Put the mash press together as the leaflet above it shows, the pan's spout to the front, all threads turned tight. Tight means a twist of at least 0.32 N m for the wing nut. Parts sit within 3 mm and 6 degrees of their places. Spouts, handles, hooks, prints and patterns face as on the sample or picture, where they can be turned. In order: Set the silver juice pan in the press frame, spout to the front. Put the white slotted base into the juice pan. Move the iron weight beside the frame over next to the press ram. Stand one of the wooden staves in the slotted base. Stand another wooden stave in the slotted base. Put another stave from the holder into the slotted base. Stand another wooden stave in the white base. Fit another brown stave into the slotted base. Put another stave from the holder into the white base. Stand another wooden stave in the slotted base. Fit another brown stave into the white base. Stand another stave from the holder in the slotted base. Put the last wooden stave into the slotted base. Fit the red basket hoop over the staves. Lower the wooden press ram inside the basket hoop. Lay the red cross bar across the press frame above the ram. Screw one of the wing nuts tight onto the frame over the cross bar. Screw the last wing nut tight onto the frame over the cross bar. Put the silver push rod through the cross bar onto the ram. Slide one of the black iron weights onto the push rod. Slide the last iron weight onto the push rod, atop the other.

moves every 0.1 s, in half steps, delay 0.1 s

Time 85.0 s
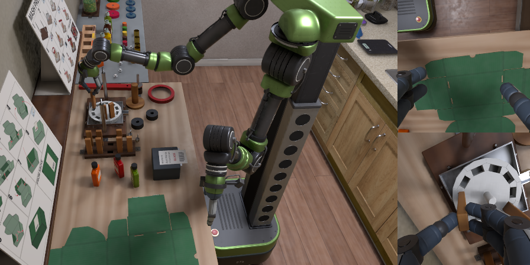C544 R400755570502600500599498484007t500486645i512511647m488511647e500714583 L528727404500600500498500400090t500554645i512447647m488447647e565736465

hold
hold
R502498500
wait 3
R497500497501500498500
R494502493
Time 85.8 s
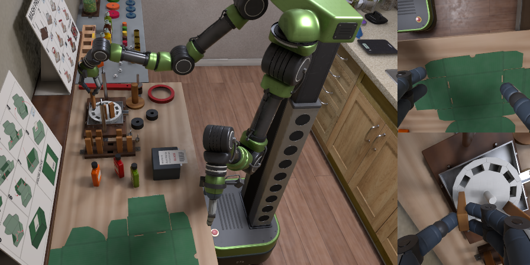C544 R400755569502600500599498484007t500486645i512511647m488511647e500713582 L528727404500600500498500400090t500554645i512447647m488447647e565736465

R496504493
R500506498
R502510501
R503512503
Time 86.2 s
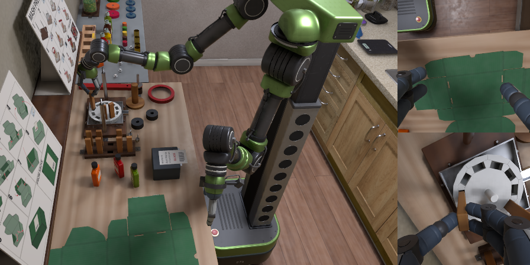C544 R399756568503600500599497484007t500486645i512511647m488511647e499712582 L528727404500600500498500400090t500554645i512447647m488447647e565736465

R503512503
R500512502
R500508502
hold
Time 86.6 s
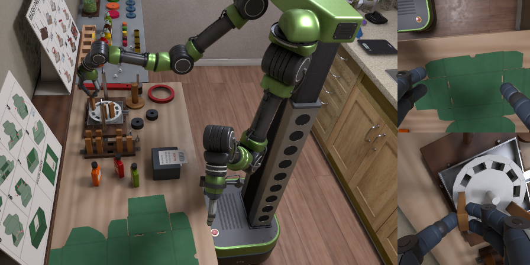C544 R399758568503600500599497484007t500486645i512511647m488511647e499712582 L528727404500600500498500400090t500554645i512447647m488447647e565736465

R502500501
hold
hold
R502510501
R502518501
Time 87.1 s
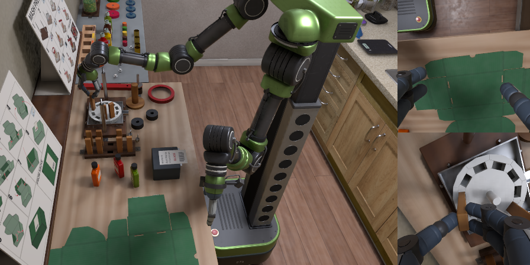C544 R399758568503600500599497484007t500486645i512511647m488511647e499712582 L528727404500600500498500400090t500554645i512447647m488447647e565736465

R503518503
Rt500508497i500493497m500493497
R503500503t500503499i500497499m500498499
R504498501t500499500i500501500m500501500
